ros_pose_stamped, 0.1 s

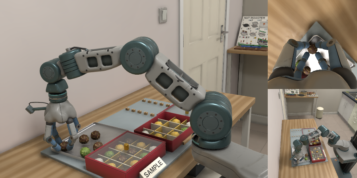R 677 123 41, 0 0 -100, -5 -100 0, 34, tips 0 -26 157, 27 0 157, 0 27 157, -27 0 157. Base. Camera -88 697 520, 59 -75 -30, -80 -60 -5
pose: {position: {x: 0.6765, y: 0.1233, z: 0.0409}, orientation: {x: -1.000, y: 0.025, z: -0.002, w: 0.000}}
gripper: {position: 0.0340}
thumb: {thumb_x: 0.0000, thumb_y: -0.0261, thumb_z: 0.1571}
index: {index_x: 0.0268, index_y: 0.0000, index_z: 0.1570}
middle: {middle_x: 0.0000, middle_y: 0.0269, middle_z: 0.1570}
ring: {ring_x: -0.0268, ring_y: 0.0000, ring_z: 0.1573}
base: {forward: 0.0000, left: 0.0000, turn_left: 0.000}

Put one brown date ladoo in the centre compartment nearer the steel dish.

pose: {position: {x: 0.6766, y: 0.1233, z: 0.0403}, orientation: {x: -1.000, y: 0.025, z: -0.002, w: 0.000}}
gripper: {position: 0.0265}
thumb: {thumb_x: 0.0000, thumb_y: -0.0221, thumb_z: 0.1572}
index: {index_x: 0.0228, index_y: 0.0000, index_z: 0.1570}
middle: {middle_x: 0.0000, middle_y: 0.0229, middle_z: 0.1570}
ring: {ring_x: -0.0218, ring_y: 0.0000, ring_z: 0.1573}
